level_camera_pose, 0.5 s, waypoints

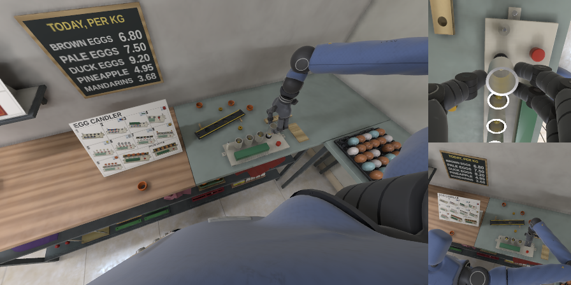R 320 671 557, 1 100 0, 33 0 -94, 33, tips 0 -27 176, 15 28 178, -15 28 178. Base. Head -14 56. Camera 785, 0 83 55, 100 0 0
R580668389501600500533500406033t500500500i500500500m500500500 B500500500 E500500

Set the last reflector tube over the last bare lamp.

R580673389500600498533498406018t500506499i500496499m500495499
